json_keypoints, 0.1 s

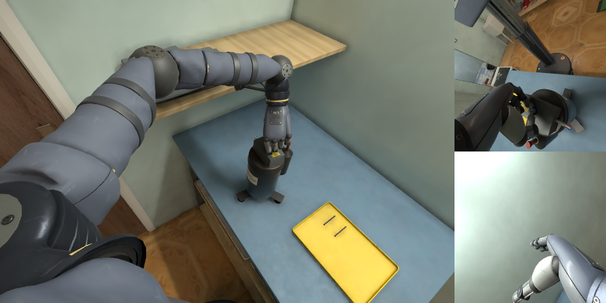R 429 -343 1634, 94 33 -6, 31 -93 -21, 96, tips 15 -12 123, 21 106 124, 4 106 125, -13 107 122, -28 104 102. L 574 156 1092, 23 -5 -97, 90 40 19, 7, tips 17 -31 106, 18 -63 108, 7 -44 74, -10 -40 66, -21 -39 60. Base. Head 31 50. Camera 117 39 1596, 55 33 -76, 51 -86 0
{"right": {"points": [315.6, -382.6, 1640.4, 410.7, -289.3, 1645.5, 446.8, -397.0, 1621.7], "thumb": [15.0, -12.0, 123.1], "index": [21.1, 105.6, 124.2], "middle": [4.0, 106.3, 125.3], "ring": [-12.5, 106.7, 121.6], "little": [-28.1, 104.4, 102.2]}, "left": {"points": [546.4, 162.7, 1208.2, 586.1, 161.5, 1094.1, 561.8, 150.8, 1089.0], "thumb": [17.2, -31.3, 106.5], "index": [17.8, -63.1, 107.8], "middle": [6.7, -43.5, 73.6], "ring": [-9.8, -40.3, 66.1], "little": [-21.2, -38.9, 59.6]}, "base": [0.0, 0.0, 0.000], "head": [0.539, 0.869]}

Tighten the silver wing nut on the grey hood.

{"right": {"points": [315.1, -381.7, 1640.7, 410.2, -288.5, 1645.7, 446.3, -396.1, 1622.0]}, "left": {"points": [547.0, 152.5, 1218.0, 582.8, 169.4, 1104.0, 566.2, 149.1, 1098.9], "thumb": [16.8, -31.7, 106.3], "index": [17.8, -63.3, 107.7], "middle": [6.6, -43.5, 73.7], "ring": [-9.8, -40.3, 65.7], "little": [-20.9, -38.8, 59.6]}, "head": [0.537, 0.869]}
